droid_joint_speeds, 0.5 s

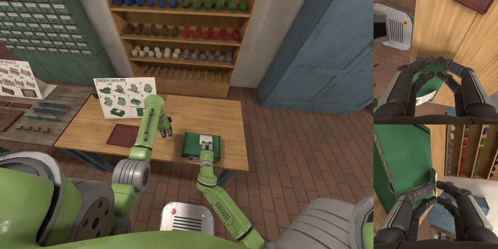R joints -40 -35 25 94 -47 -50 84, 473 -62 140, 91 0 -41, 41 0 91, 0, tips 18 -4 146, 18 6 146, -18 6 145, -18 -4 145. L joints 1 -15 74 41 51 -124 -121, 508 168 165, 0 -14 -99, 96 27 -4, 4, tips 18 10 147, 18 -10 146, -18 -10 147, -18 10 147. Torso joints 813. Base. Camera 104 9 868, 56 7 -82, 12 -99 0

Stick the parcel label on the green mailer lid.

[-0.01, 0.06, -0.07, -0.08, -0.11, 0.04, 0.12, 1.00, 0.000, 0.000, 0.000, 0.000, 0.000, 0.000, 0.000, 0.000, 0.000, 0.000, 0.000, 0.000, 0.00, 0.00, 0.00, 0.00, 0.00, 0.00, 0.00, 0.97, 0.000, 0.000, 0.000, 0.000, 0.000, 0.000, 0.000, 0.000, 0.000, 0.000, 0.000, 0.000, 0.000, 0.000, 0.000, 0.000]
